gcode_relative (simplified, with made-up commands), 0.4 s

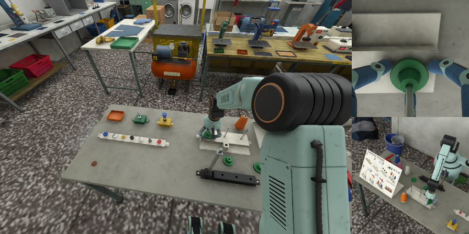R 499 98 843, 0 1 -100, 50 87 1, 57, tips 0 -38 147, 31 18 146, -31 18 146. Base. Camera 51 222 1483, 65 10 -76, 15 -99 0

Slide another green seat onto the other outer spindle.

G91 G1 X0.0 Y0.0 Z4.0 A0.0 B0.0 C0.0 S63.6
M100 (thumb) 0.0 -1.1 0.0
M100 (index) 2.3 1.0 0.0
M100 (middle) -1.4 1.0 0.0
